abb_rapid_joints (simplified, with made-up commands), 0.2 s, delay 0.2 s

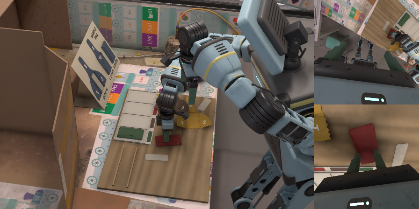R joints 90 46 -106 101 73 -66 -116, 431 -243 806, -1 1 -100, 6 100 1, 37. L joints 145 17 -93 77 -54 106 -116, 433 69 1326, 0 0 -100, 0 -100 0, 110. Torso joints 482. Base. Camera 735 1190 2251, -13 -75 -65, -99 16 3
T_ROB_R: MoveAbsJ [89.9,46.2,-106.0,101.5,73.2,-65.6,-116.1], v10, fine, tool0;
T_ROB_R: g_MoveTo 37.5;
T_ROB_L: MoveAbsJ [145.5,16.8,-93.2,77.0,-54.1,106.0,-115.6], v10, fine, tool0;
T_ROB_L: g_MoveTo 110.0;
Set_torso [482.5];
Set_base [0.0,0.0,0.0];

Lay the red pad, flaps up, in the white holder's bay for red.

T_ROB_R: MoveAbsJ [89.8,46.7,-106.0,102.5,72.7,-65.7,-115.5], v20, fine, tool0;
T_ROB_R: g_MoveTo 84.6;
Set_base [-0.1,0.0,0.0];
